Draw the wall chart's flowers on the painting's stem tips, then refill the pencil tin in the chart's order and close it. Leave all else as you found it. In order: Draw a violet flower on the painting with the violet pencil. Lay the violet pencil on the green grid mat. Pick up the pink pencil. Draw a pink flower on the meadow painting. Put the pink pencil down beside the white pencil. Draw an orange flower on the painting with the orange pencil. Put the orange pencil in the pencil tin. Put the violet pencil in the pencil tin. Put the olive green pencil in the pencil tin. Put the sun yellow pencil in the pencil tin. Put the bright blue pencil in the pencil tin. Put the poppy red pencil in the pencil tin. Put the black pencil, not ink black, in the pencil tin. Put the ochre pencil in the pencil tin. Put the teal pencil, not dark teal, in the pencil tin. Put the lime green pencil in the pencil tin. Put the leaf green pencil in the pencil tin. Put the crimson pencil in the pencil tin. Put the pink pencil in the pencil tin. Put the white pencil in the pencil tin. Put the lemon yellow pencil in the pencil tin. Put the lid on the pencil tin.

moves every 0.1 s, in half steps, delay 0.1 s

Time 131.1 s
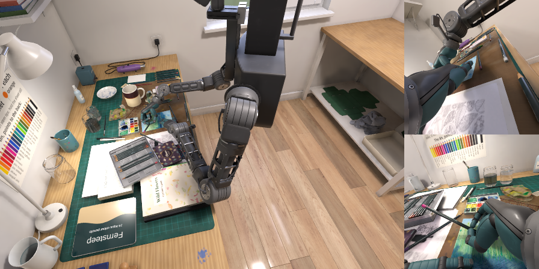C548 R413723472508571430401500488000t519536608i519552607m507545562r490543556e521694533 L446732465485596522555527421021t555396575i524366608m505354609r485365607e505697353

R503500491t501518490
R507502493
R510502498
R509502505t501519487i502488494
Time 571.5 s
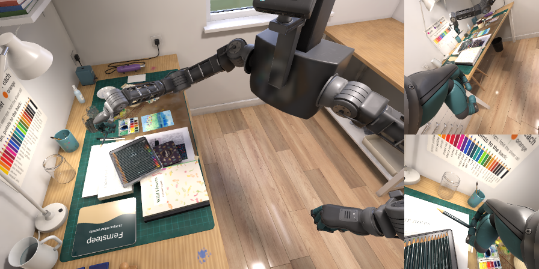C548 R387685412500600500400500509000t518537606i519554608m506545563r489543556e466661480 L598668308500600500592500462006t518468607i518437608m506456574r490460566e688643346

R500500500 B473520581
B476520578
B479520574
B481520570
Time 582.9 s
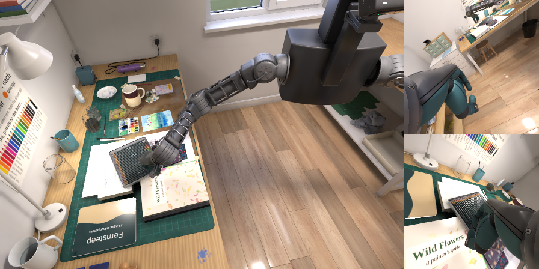C548 R441698375500600501412500548006t518532606i518562607m506544574r490540566e489666449 L711668345500600500597500523006t518468607i518437608m506456574r490460566e762642428

R550470482500462500500e492488530
R554470483500462500500
R556470485498462498500
R559470487498460498500
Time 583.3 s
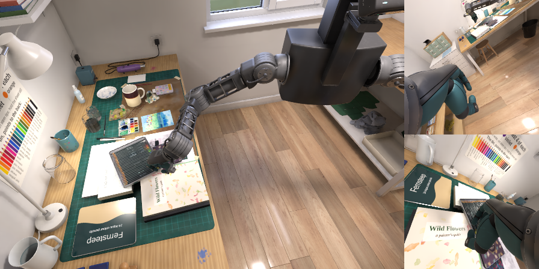C548 R452691372500600501402500522006t518532606i518562607m506544574r490540566e488664454 L711668345500600500597500523006t518468607i518437608m506456574r490460566e762642428

R563470488500460500500
R565470490500462500500
R567470492500462498500
R572472493500462498500e499496516
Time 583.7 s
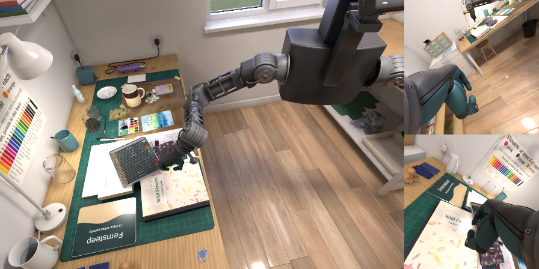C548 R467684369500600500401500490006t518532606i518562607m506544574r490540566e488664459 L711668345500600500597500523006t518468607i518437608m506456574r490460566e762642428

R574470495500462498500
R574470497500462500500
R579470498500460498500
R581472498500460498500
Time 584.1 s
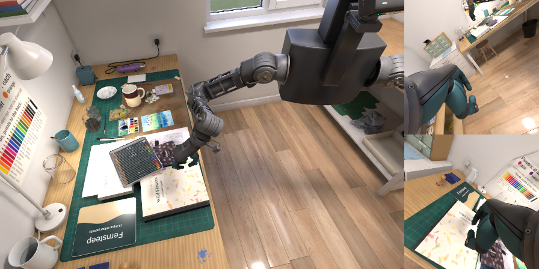C548 R484678369500600500408500462006t518532606i518562607m506544574r490540566e488664461 L711668345500600500597500523006t518468607i518437608m506456574r490460566e762642428

R583470499500462498500e498494500
R583470499500462498500e493486497
R583470499500462500500e482466501
R577472500500464498500e483464497
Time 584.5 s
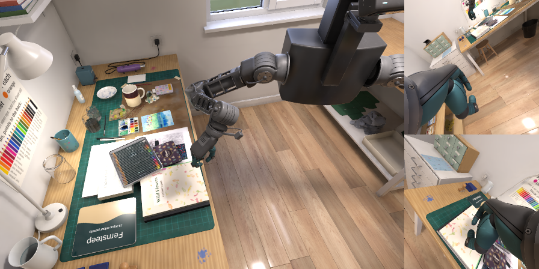C548 R501671369499600500422499438006t518532606i518562607m506544574r490540566e487660461 L711668345500600500597500523006t518468607i518437608m506456574r490460566e762642428

R567474500500468498500e489474492
R552480498500476498500
R536488500500484500500
R520494501500490498500
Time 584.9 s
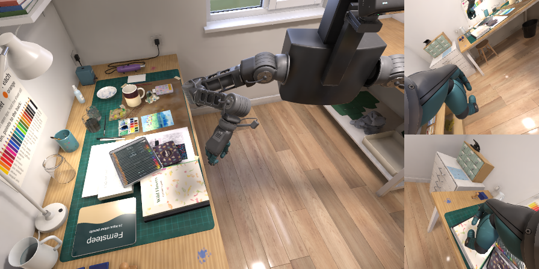C548 R511668369499600500432499427006t518532606i518562607m506544574r490540566e485656459 L711668345500600500597500523006t518468607i518437608m506456574r490460566e762642428

hold
hold
R500500500
hold
B501499498
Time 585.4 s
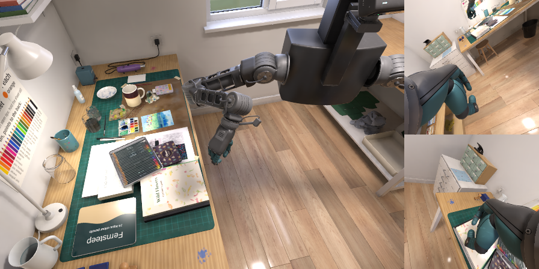C548 R512668369500600499433500425006t518532606i518562607m506544574r490540566e485657459 L711668345500600500597500523006t518468607i518437608m506456574r490460566e762642428

B502494493
B504488484
B506481475
B509474467
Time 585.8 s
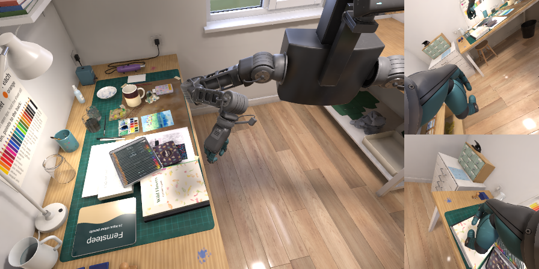C548 R504668373500600499430500428006t518532606i518562607m506544574r490540566e480657464 L702668340500600500598500519006t518468607i518437608m506456574r490460566e756642421

B512467460
B515461452
B519457445
B524452440
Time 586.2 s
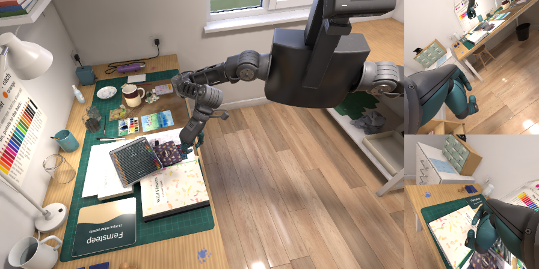C548 R477668386500600499421500438006t518532606i518562607m506544574r490540566e467657480 L669668327500600500600500505006t518468607i518437608m506456574r490460566e734642400

B528448435
B532445430
B537444426
B543444424
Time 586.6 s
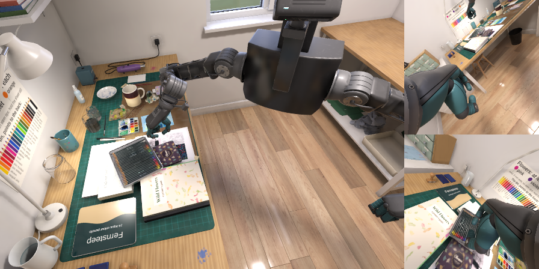C548 R436668410500600499409500458006t518532606i518562607m506544574r490540566e449657501 L609668309500600500598500482006t518468607i518437608m506456574r490460566e695642369

B547444422
B550446422
B553450422
R500500500502500500500 B555454423
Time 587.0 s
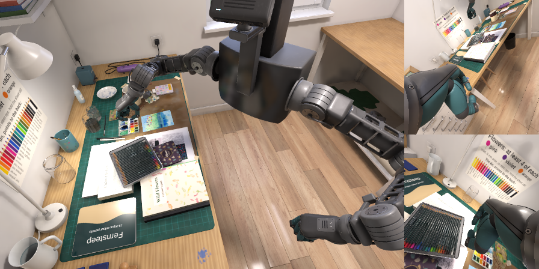C548 R404667433500600499403500477006t518532606i518562607m506544574r490540566e434657522 L553668299500600500593500463006t518468607i518437608m506456574r490460566e644642338

B555458425
B554463428
B553469432
R504502499 B550475437
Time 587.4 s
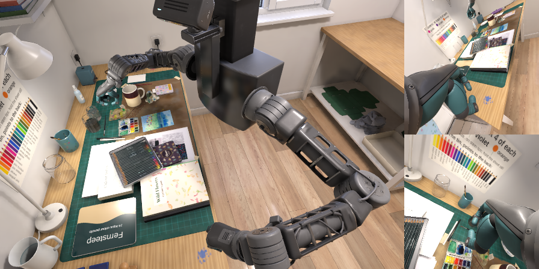C548 R376667460500600500400500501006t518532606i518562607m506544574r490540566e426656539 L489668295500600500581500442006t518468607i518437608m506456574r490460566e592642314

B545479443
B540483450
B535487456
B529491463
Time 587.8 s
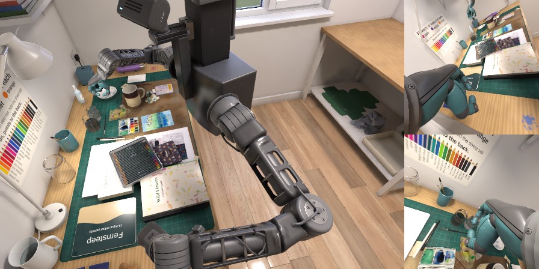C548 R364667475500600500401500513006t518532606i518562607m506544574r490540566e424656548 L455668297500600500573500432006t518468607i518437608m506456574r490460566e554642300

B523494471
B516496480
B509498489
hold
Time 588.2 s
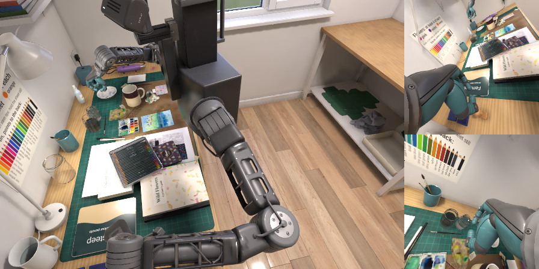C548 R360667482500600500402500520006t518532606i518562607m506544574r490540566e425656551 L439668298500600500569500427006t518468607i518437608m506456574r490460566e537642295

hold
hold
hold
hold
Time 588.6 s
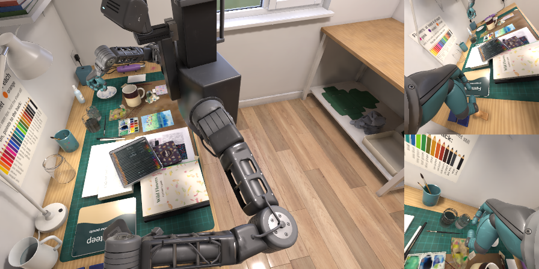C548 R360668482500600500402500520006t518532606i518562607m506544574r490540566e425656551 L439668298500600500569500427006t518468607i518437608m506456574r490460566e538642295

hold
hold
R500506486500496500500t499496500i499504500 L498506502500494500500t500504500i500497500
R499512466500492500500t499485501i498515500 L494512503500488500500t498514500i498485499
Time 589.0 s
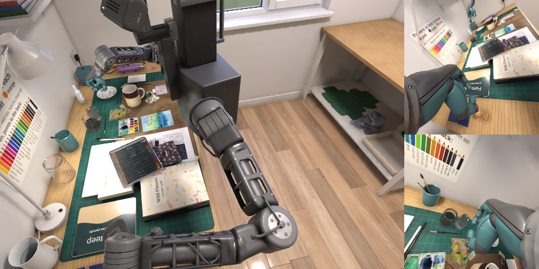C548 R360668481500600500402500519007t517531606i518563607m506544574r490540566e424655551 L439668298500600500570500428007t518469607i518437608m506456574r490460566e538643295

R499518443500486500500t498485501 L493520505500480500500t498515500
R497526428500482500500e453472483 L491524507500472500500t498510500
R497532415500478500500e447522458 L489530510500466500500t500505500
R497534403498476500500t500499500i500501500 L487532508500464500500t500502500
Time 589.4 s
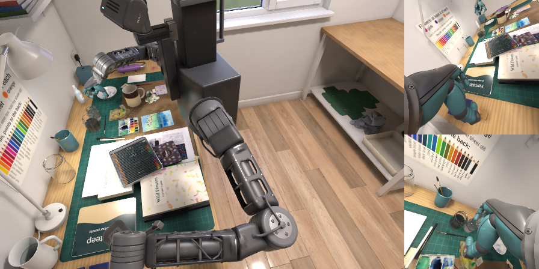C548 R360673467500600501400500507029t516517607i516577608m506544574r490540566e415652547 L437673300500600500582500443028t516483607i516423607m506456574r490460566e540648298

R498536397498476500500 L489534508500464500500
R498536399500476500500 L487534510500462500500
R499536401500474500500 L488534512500462500500
R499534401498474500500 L487534510498464500500
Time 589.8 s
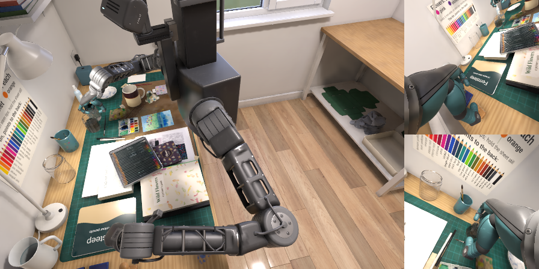C548 R359681443500600500401500486029t516516607i516578608m506544574r490540566e405666531 L434681302501600500596499471029t516484607i516422607m506456574r490460566e543653301

R497534401498476500500 L489534510498464500500
R497536403500476500500 L489534510500462500500e509506509
R497536403500476500500 L487534510500462500500e509502505
R499534401498476500500 L487534510500464500500e504500501
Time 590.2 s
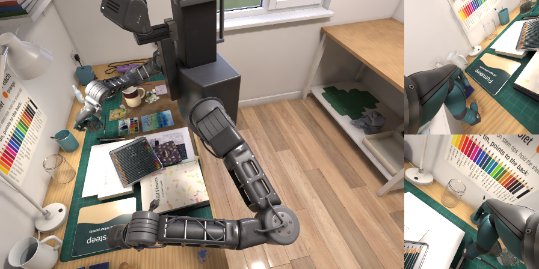C548 R358687425500600501404500471029t516516607i516578608m506544574r490540566e400673515 L432688303501600500600499494029t516484607i516422607m506456574r490460566e544654302

R499534401498476500500 L487534510500464500500
R497534401498474500500 L487534510500462500500
R497536403500474500500 L487532510498462502500
R497534403500476500500 L489534510498464502500
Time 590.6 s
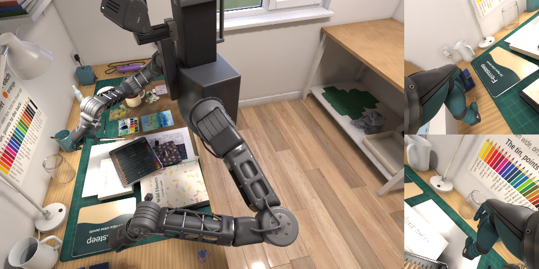C548 R358695404500600501411501454029t516516607i516578608m506544574r490540566e397677500 L429695305500600500598500521029t516484607i516422607m506456574r490460566e543654302

R497534403498476500500 L489534510500464500500e480496489
R497534401498476500500 L487534508500462500500e474496486
R497534401498476500500 L487532508500462500500
R497534403498476500500 L487534510500462500500
